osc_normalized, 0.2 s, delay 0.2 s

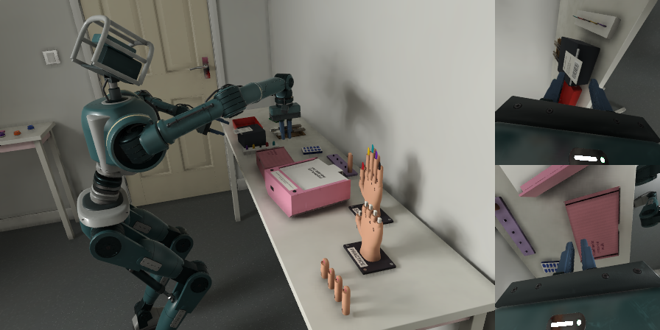R 604 -147 154, 1 0 -100, -97 25 -1, 14. L 479 231 106, 86 -9 -50, -49 5 -87, 46. Base. Camera -28 -1334 662, 33 85 -42, 91 -40 -9

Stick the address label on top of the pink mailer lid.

[0.000, 0.000, 0.000, 0.000, 0.000, 0.000, 0.74, 0.001, 0.004, -0.002, 0.008, -0.011, 0.001, 0.16, 0.000, 0.000, 0.000]
